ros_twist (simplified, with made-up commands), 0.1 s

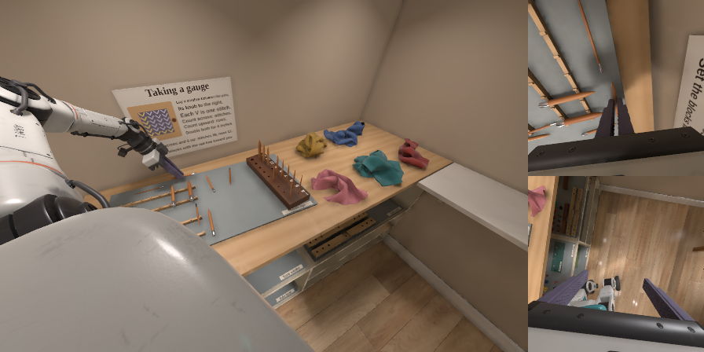R 274 -280 331, 15 3 -99, -29 -95 -8, 128. L 313 718 41, 36 -11 -93, 46 88 7, 7. Base. Head 42 41. Camera 132 57 544, 56 51 -66, 67 -74 0

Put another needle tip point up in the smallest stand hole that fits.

right_twist: {linear: {x: 0.000, y: 0.000, z: 0.000}, angular: {x: 0.00, y: 0.00, z: 0.00}}
right_gripper: {position: 0.128}
left_twist: {linear: {x: 0.023, y: -0.034, z: 0.060}, angular: {x: 0.33, y: -0.33, z: -0.48}}
left_gripper: {position: 0.000}
cmd_vel: {linear: {x: 0.000, y: 0.000}, angular: {z: 0.00}}
head: {pan: 0.00, tilt: 0.00}
